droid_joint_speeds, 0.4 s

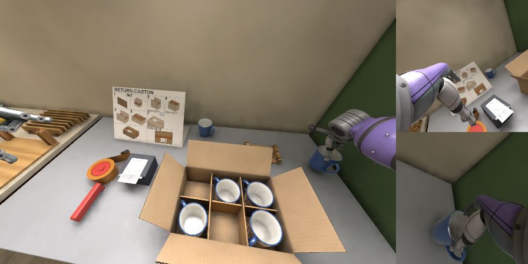R joints 99 55 -88 66 46 -66 58, 599 -496 902, -15 -21 -97, 79 -61 1, 55, tips 15 -1 125, 15 93 126, 6 45 62, -10 43 55. L joints 103 126 -78 116 145 -42 -46, 339 444 1122, 35 -28 -89, -87 24 -42, 66, tips 15 9 124, 15 -100 126, 6 -43 74, -10 -40 66. Torso joints 447. Base. Head 7 41. Camera 163 11 1340, 75 10 -66, 13 -99 0

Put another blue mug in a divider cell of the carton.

[-0.07, 0.40, 0.01, 0.66, -0.01, 0.30, -0.35, 0.58, 0.000, 0.000, 0.000, 0.000, 0.000, 0.000, 0.000, 0.000, 0.000, 0.000, 0.000, 0.000, 0.00, 0.00, 0.00, 0.00, 0.00, 0.00, 0.00, 0.31, 0.000, 0.000, 0.000, 0.000, 0.000, 0.000, 0.000, 0.000, 0.000, 0.000, 0.000, 0.000, 0.000, 0.000, 0.000, 0.000, 0.00, 0.00]
